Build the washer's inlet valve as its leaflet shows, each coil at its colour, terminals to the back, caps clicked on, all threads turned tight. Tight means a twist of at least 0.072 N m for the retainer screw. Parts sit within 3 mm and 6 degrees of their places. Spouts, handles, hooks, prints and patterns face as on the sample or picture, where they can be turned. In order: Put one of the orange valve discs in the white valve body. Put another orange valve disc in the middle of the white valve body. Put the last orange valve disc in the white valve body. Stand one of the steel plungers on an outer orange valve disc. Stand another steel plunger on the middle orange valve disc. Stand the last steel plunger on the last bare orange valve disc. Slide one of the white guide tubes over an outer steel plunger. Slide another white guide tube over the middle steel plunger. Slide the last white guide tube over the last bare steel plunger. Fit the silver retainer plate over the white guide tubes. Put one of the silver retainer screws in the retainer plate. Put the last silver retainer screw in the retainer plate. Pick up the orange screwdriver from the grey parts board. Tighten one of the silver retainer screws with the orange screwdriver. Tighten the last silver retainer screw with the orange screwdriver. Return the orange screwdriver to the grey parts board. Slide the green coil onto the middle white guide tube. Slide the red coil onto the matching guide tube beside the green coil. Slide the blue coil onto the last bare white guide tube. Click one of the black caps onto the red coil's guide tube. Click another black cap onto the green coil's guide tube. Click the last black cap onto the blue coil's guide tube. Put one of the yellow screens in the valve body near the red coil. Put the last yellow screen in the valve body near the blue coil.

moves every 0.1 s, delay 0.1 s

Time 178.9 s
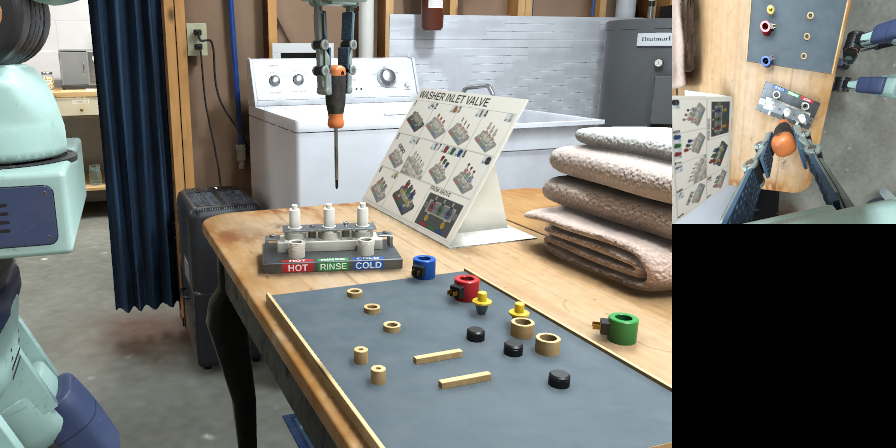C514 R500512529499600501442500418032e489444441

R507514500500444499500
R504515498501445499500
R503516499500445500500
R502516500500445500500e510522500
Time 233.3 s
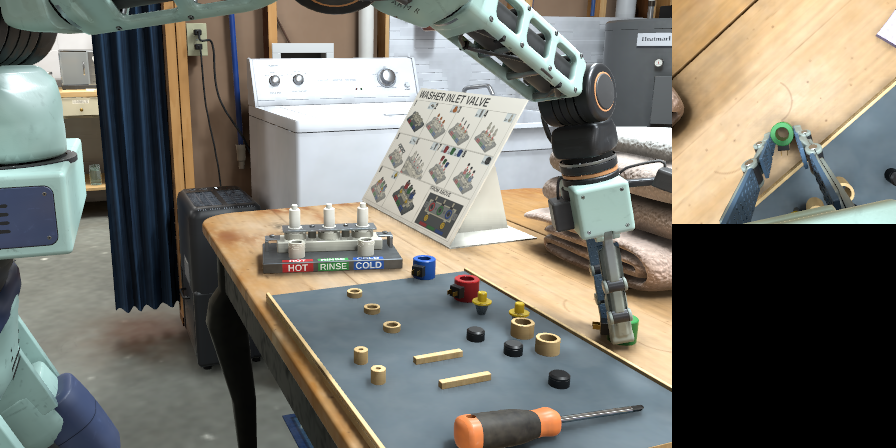C514 R586581445524597498488501401034e500477404

R500492500
R500483500500501500500
R498468502500504500500
R495456505501506501500
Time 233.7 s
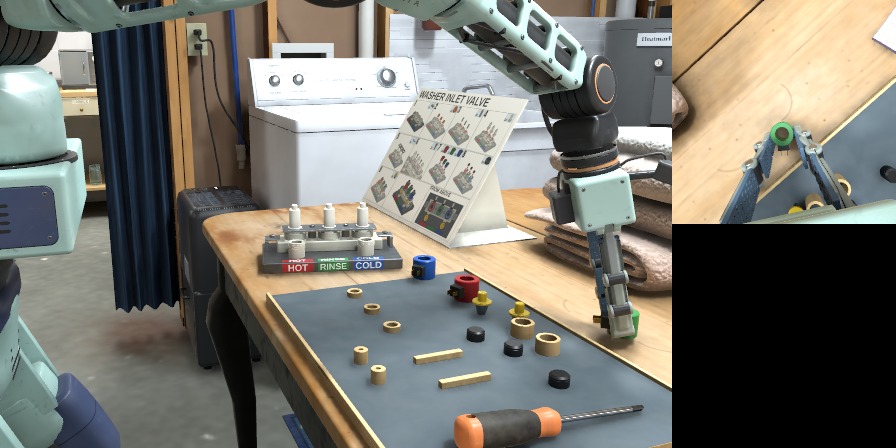C514 R586576445524597498487501401034e499472403

R490453510501508502500
R486457514500509502500
R480462520500510501500
R475467525500510501500
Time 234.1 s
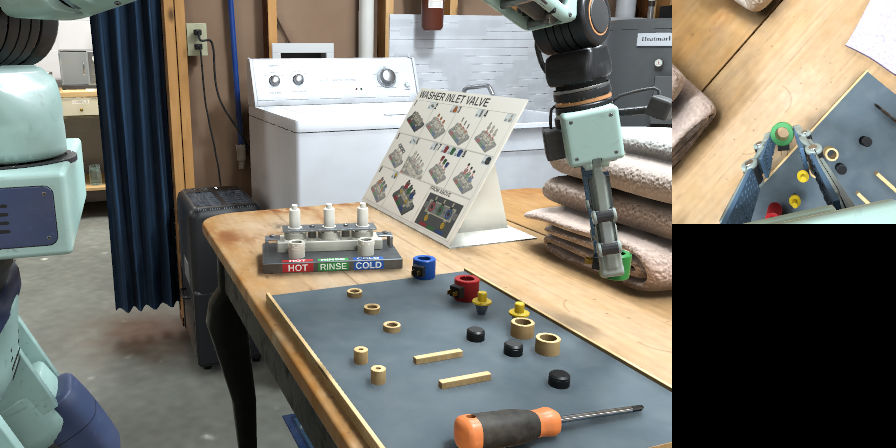C514 R581556450522597496474502403034e496459405

R470475529501511502500
R467483532501512502500
R464489536500514501500
R463494537500514501500
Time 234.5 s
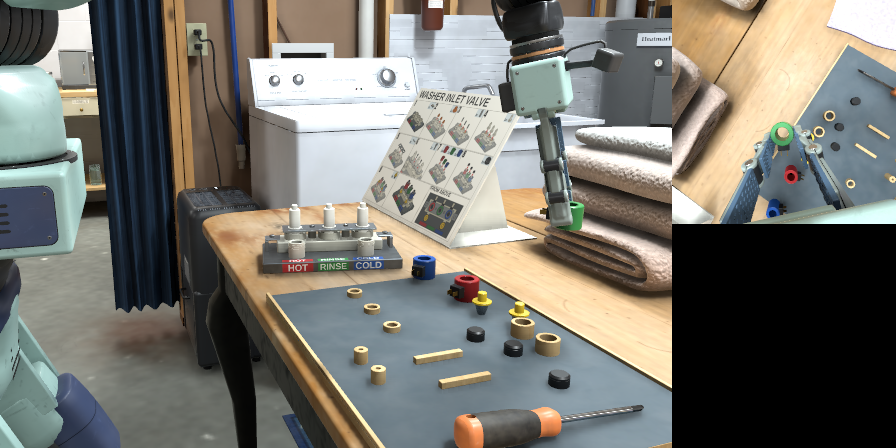C514 R567546463520598493458502409034e492448412

R462498537500514501500
R463500536500514502500
R462500537500515501500
R462500537500515501500
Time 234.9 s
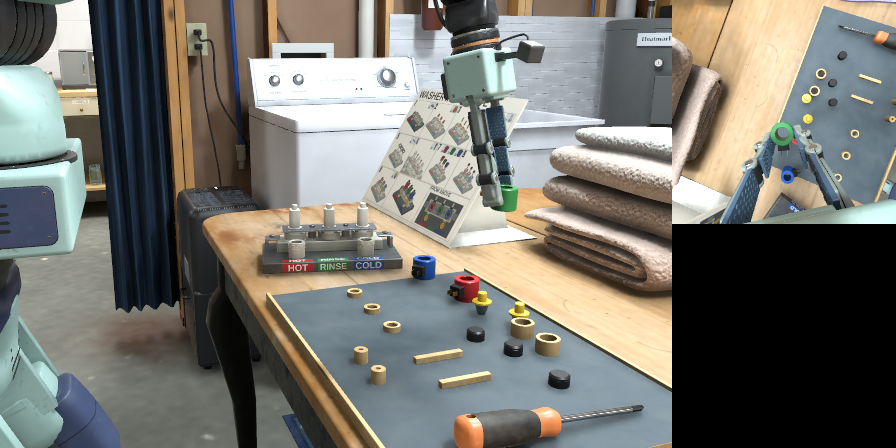C514 R550545479516598489439501421034e490443422

R463500536500515500500
R462500537500515500500
R463500537500514500500
R462499537500514500500
